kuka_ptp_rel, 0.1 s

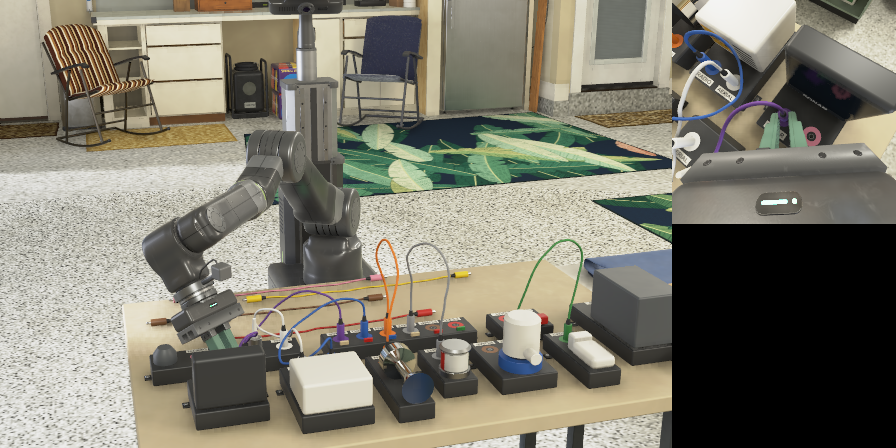R joints 32 66 22 33 80 -73, 758 -353 51, 45 36 -82, 63 -77 1, 12. Torso joints 329. Base. Camera 2094 -545 710, -92 25 -30, 27 96 -1

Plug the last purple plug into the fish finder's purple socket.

PTP_REL {A1 0.01, A2 0.14, A3 0.11, A4 0.03, A5 -0.20, A6 -0.14}
GRIP(0.0)
